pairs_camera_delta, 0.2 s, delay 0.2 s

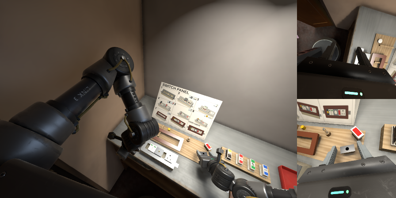R 341 332 721, 8 -6 99, 99 8 -8, 63. L -120 261 602, -31 54 78, 50 -61 62, 64. Base. Camera 793, 0 -71 -70

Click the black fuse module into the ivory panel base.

R: position x=+0 y=+2 z=+1 rotation rx=+0.0 ry=+0.1 rz=-0.1 grip=-29 | L: position x=+0 y=+0 z=+0 | base forward=+0 left=+0 turn_left=+0.0
